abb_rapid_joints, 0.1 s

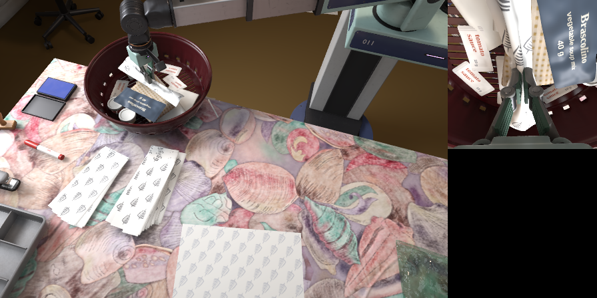R joints 61 88 175 175 0 -88 -122, 438 -711 826, 0 0 -100, 87 -49 0, 2. Torso joints 595. Camera 1062 -284 1598, -49 -13 -86, -29 96 2
MoveAbsJ [61.4,87.8,175.3,175.3,-0.1,-87.7,-122.3], vmax, fine, tool0;
g_MoveTo 1.8;
Set_torso [595.0];

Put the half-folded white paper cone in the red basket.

MoveAbsJ [61.4,87.0,175.3,175.3,-0.1,-86.9,-122.3], vmax, fine, tool0;
g_MoveTo 0.0;
